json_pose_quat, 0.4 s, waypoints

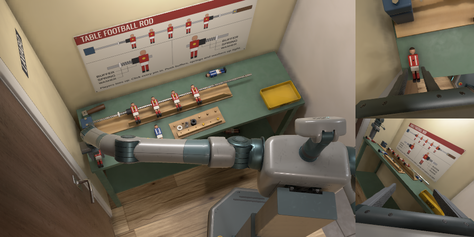R 344 -101 114, 60 79 -12, 73 -48 48, 128. L 166 911 46, -3 6 -100, 41 -91 -7, 46. Base. Camera -482 414 1791, 46 5 -89, 10 -100 -1
{"right": {"position": [0.344, -0.101, 0.114], "rotation": [0.138, -0.566, -0.489, -0.649], "gripper": 0.128}, "left": {"position": [0.166, 0.911, 0.046], "rotation": [0.034, -0.977, -0.209, 0.006], "gripper": 0.046}, "base": [0.000, 0.000, 0.000]}

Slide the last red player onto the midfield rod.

{"right": {"position": [0.345, -0.102, 0.113], "rotation": [0.139, -0.566, -0.489, -0.649]}, "left": {"position": [0.166, 0.911, 0.019]}}
